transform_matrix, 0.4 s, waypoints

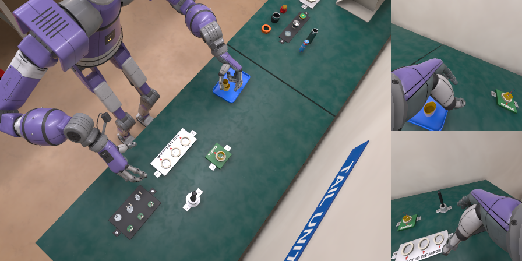R 434 -276 173, 32 52 -79, 85 -52 0, 96, tips 15 -12 123, 21 106 124, 4 106 125, -13 107 122. L 489 184 117, 36 -62 -70, -81 -58 10, 25, tips 15 -19 124, 15 -75 125, 7 -44 74, -10 -40 66. Base. Camera 722 -396 1128, -20 32 -93, 78 63 5
right matrix: 0.410 0.853 0.322 0.434 0.674 -0.522 0.523 -0.276 0.614 0.003 -0.789 0.173; gripper: 0.096; thumb: 0.015 -0.012 0.123; index: 0.021 0.106 0.124; middle: 0.004 0.106 0.125; ring: -0.013 0.107 0.122
left matrix: 0.463 -0.811 0.357 0.489 -0.533 -0.576 -0.620 0.184 0.709 0.097 -0.699 0.117; gripper: 0.025; thumb: 0.015 -0.019 0.124; index: 0.015 -0.075 0.125; middle: 0.007 -0.044 0.074; ring: -0.010 -0.040 0.066
base: 0.000 0.000 0.000

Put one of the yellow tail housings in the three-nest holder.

right matrix: 0.411 0.853 0.322 0.434 0.674 -0.522 0.523 -0.276 0.614 0.002 -0.789 0.173
left matrix: 0.558 -0.798 0.226 0.537 -0.545 -0.558 -0.626 0.255 0.626 0.227 -0.746 0.145; gripper: 0.028; thumb: 0.015 -0.018 0.124; index: 0.015 -0.076 0.125
